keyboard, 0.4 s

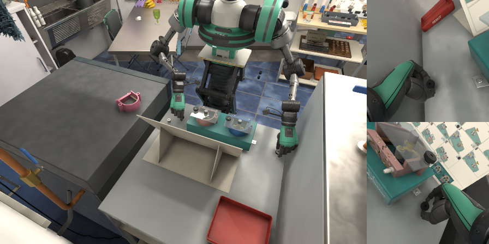R -29 816 802, 0 100 0, -3 0 -100, 18, tips 15 23 125, 15 69 126, 6 44 70, -10 41 62, -21 40 56. L 434 816 559, 4 100 -3, 16 2 99, 17, tips 16 -24 124, 15 -68 126, 7 -44 68, -10 -41 61, -21 -40 55. Base. Camera 834, -2 73 68, 100 2 0

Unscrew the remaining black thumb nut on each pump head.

R> r4 x1 thumb 0 1 0 middle 0 0 2 ring 0 0 3 little -1 -1 2 L> r4 j1 x1 thumb 0 -1 0
